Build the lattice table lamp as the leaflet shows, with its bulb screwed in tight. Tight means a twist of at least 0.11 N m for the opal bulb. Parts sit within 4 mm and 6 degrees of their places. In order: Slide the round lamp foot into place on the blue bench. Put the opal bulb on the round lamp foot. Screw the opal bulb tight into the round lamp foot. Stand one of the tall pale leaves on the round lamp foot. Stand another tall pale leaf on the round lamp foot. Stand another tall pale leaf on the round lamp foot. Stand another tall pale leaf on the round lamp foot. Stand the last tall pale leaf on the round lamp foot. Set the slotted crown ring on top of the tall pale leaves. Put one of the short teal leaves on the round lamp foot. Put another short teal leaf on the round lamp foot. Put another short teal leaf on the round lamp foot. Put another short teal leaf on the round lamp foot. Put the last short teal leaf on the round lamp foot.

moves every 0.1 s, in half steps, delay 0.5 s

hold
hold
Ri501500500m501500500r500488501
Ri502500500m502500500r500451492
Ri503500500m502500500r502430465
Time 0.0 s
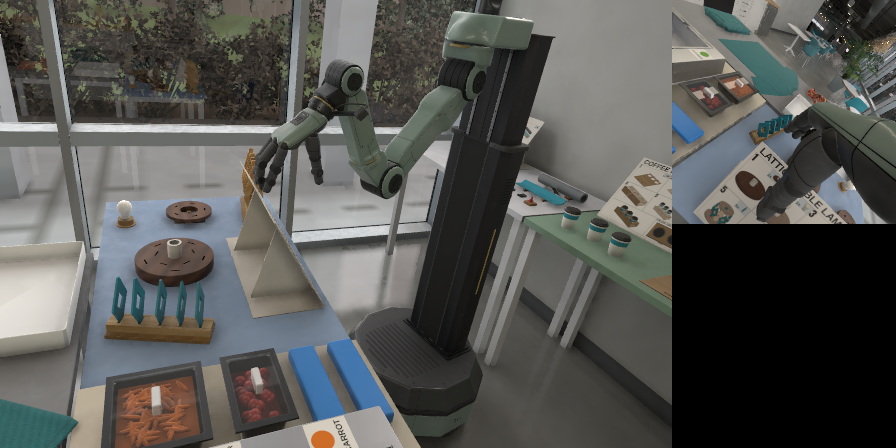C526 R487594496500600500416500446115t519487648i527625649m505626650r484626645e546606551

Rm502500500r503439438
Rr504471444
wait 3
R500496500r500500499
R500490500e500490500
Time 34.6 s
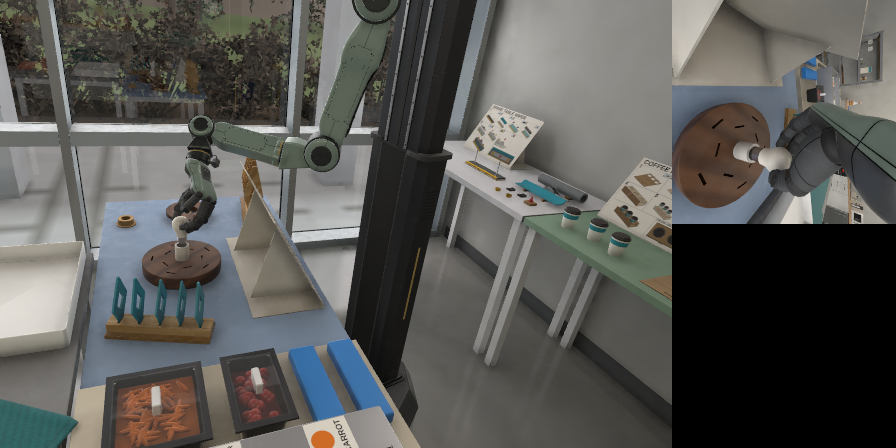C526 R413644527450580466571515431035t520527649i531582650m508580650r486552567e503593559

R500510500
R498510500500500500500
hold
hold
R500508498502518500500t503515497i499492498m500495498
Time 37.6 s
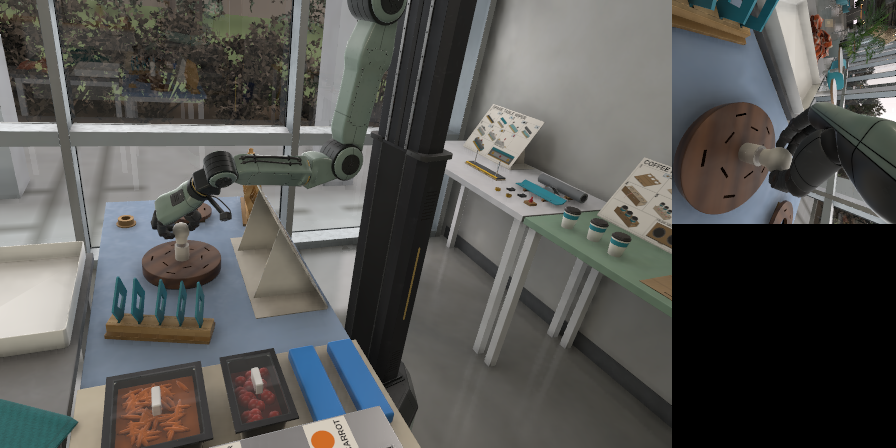C526 R411648525499580560404516477034t519526648i530581650m508579649r486552567e511594548

R491504511502576500500
R491504511500578500500
R494504513500578500500
R495504511500566500500
R497504508500552500500
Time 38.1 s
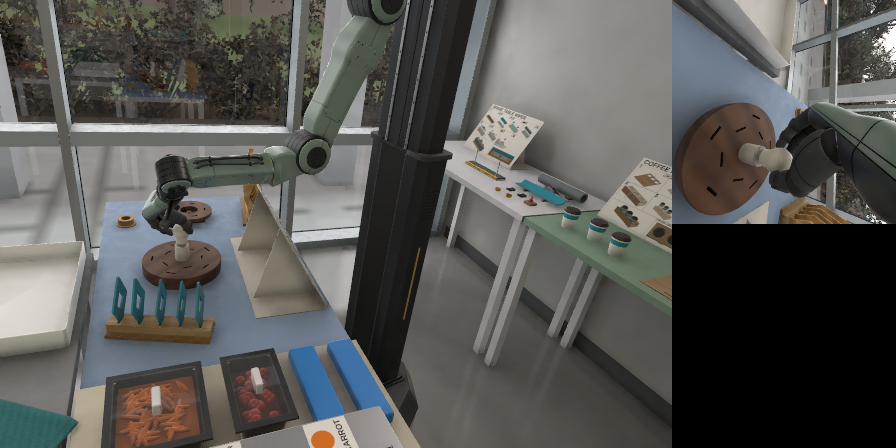C526 R410648525536580548410516541034t518526649i530580650m508579649r486552567e492588536

R499504506500532500500
hold
hold
R498504502500502502500t505516497
Rt502507499i500497499m500499500
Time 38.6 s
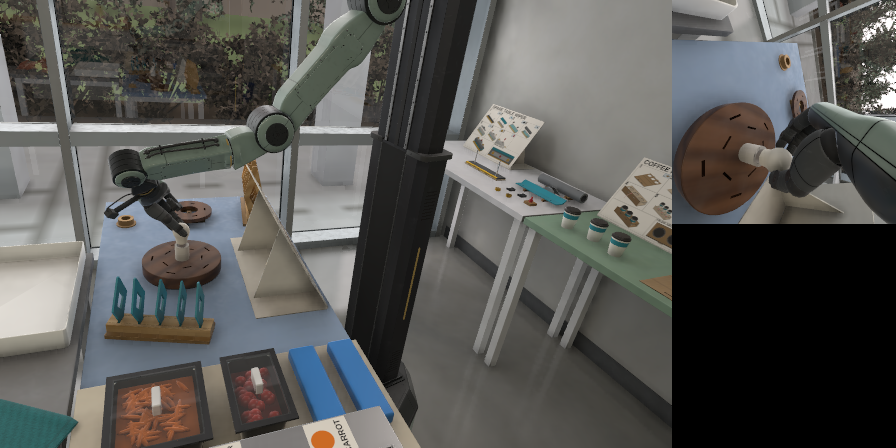C526 R410648527560579513459516590034t519526649i530580650m508579649r486552567e466572529

Rt500499500i500501500m500501500
hold
Ri500501500m500501500
R500502500t501500500i500501500m500501500
Rt501499500i500503500m500502500
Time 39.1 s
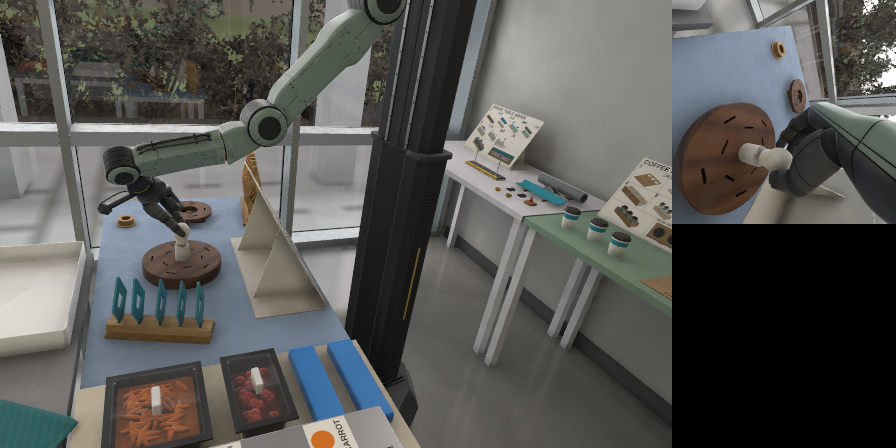C526 R410648527560580509465516592035t519526649i530580650m508579649r486552567e464571529

Rt501496500i500507500m500507500r500499502
Rt501495500i500508500m500512500r500498506
Rm500509500
Rt501500500i500503500m500504500r500499506
Rt500502500r500499506
Rt500503500r500499506
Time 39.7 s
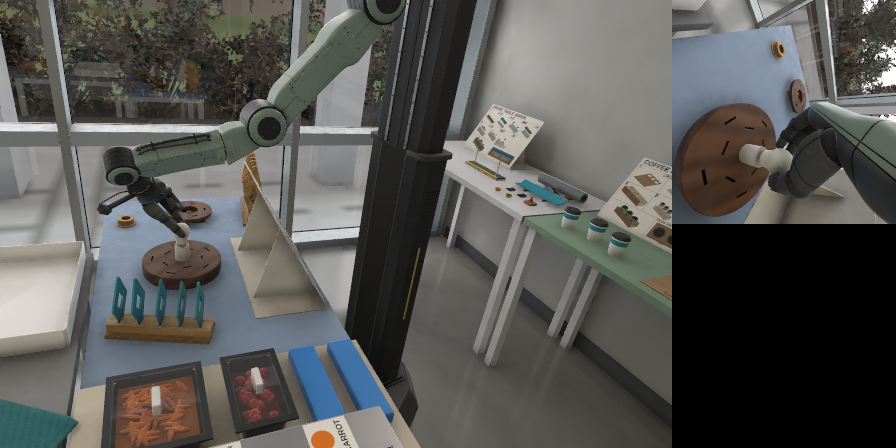C526 R410649527560580509465516592041t519522649i530583650m508582649r486552567e464571529

R500500498496488503500r500499504
R502500498493472505500
R506498497491464507500
R506498497487456508500r500500501
R504498497483450506500
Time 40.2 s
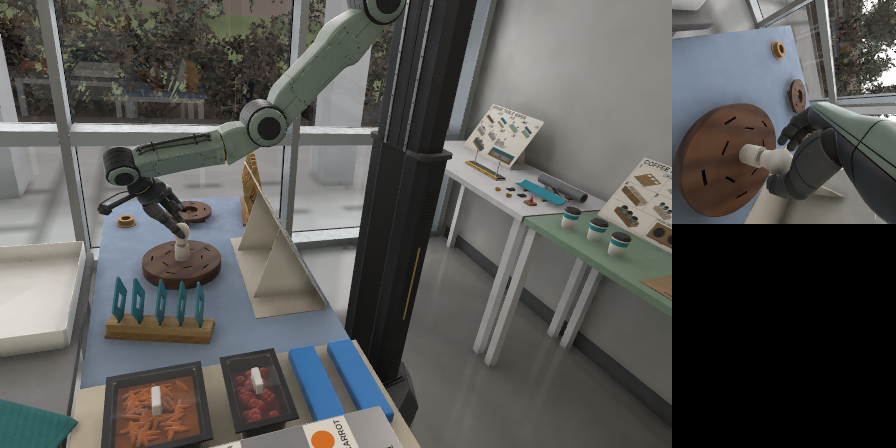C526 R410649527560580509465516592052t519519649i530590650m508591649r486549575e464571529

R504498497483446506500
R504498497480442505500
R506500497476434501500
R506500497473428498500
R506498499475428495500
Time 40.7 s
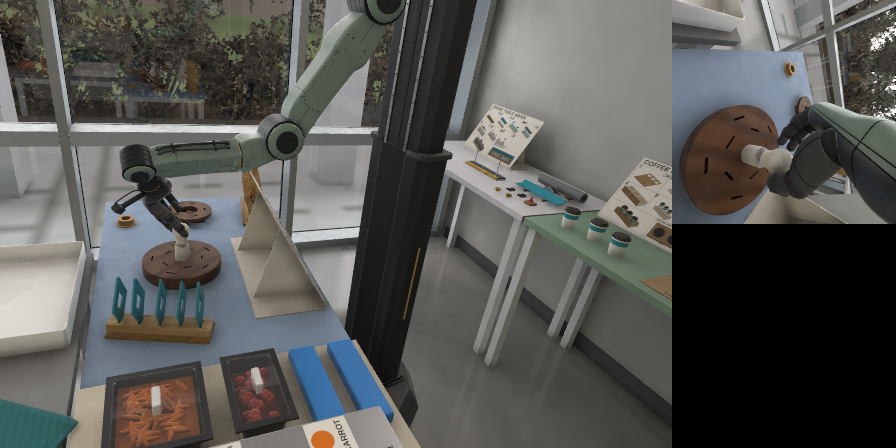C526 R410649527551584519437521574050t519521649i530590650m508591649r486549580e481583535

R502498500477432491500
R500500500478434489500
R500502498480434485500
R502502498483434480500
R500500498485434480500
